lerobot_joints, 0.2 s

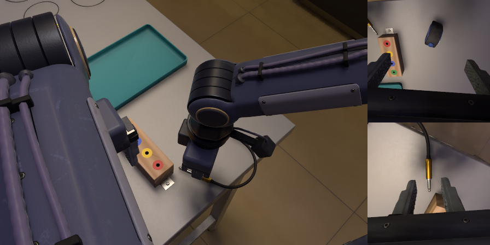R joints -43 47 -7 86 -13 59 8, 434 72 919, 0 0 -100, -60 80 0, 36. L joints -7 13 -1 87 -20 83 9, 444 260 1077, 0 0 -100, 0 100 0, 110. Torso joints 477. Camera 251 262 1499, 41 -31 -86, -55 -83 4
{"right_j1.pos": -42.9, "right_j2.pos": 47.5, "right_j3.pos": -6.8, "right_j4.pos": 86.2, "right_j5.pos": -12.6, "right_j6.pos": 59.3, "right_j7.pos": 8.4, "right_grip.pos": 32, "left_j1.pos": -6.7, "left_j2.pos": 13.2, "left_j3.pos": -1.0, "left_j4.pos": 86.6, "left_j5.pos": -19.9, "left_j6.pos": 82.7, "left_j7.pos": 8.7, "left_grip.pos": 100, "t1.pos": 477.0}

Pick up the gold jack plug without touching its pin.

{"right_j1.pos": -42.8, "right_j2.pos": 48.3, "right_j3.pos": -7.1, "right_j4.pos": 86.8, "right_j5.pos": -12.5, "right_j6.pos": 58.0, "right_j7.pos": 9.3, "right_grip.pos": 32, "left_j1.pos": -6.7, "left_j2.pos": 13.2, "left_j3.pos": -1.0, "left_j4.pos": 86.6, "left_j5.pos": -19.9, "left_j6.pos": 82.7, "left_j7.pos": 8.7, "left_grip.pos": 100, "t1.pos": 477.0}
